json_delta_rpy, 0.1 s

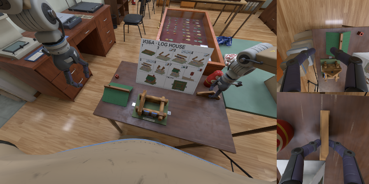R 465 -444 38, 0 0 -100, -98 18 0, 11, tips 0 -11 146, 0 16 147. L 341 272 255, 0 0 -100, 99 -17 0, 36, tips 0 26 146, 0 -26 146. Base. Head 5 57. Camera 90 6 579, 54 5 -84, 9 -100 0

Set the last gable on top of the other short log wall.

{"right": {"grip": 0.00, "thumb": {"thumb_x": 0.0, "thumb_y": 2.1, "thumb_z": -1.4}, "index": {"index_x": 0.0, "index_y": -4.4, "index_z": -2.3}}}
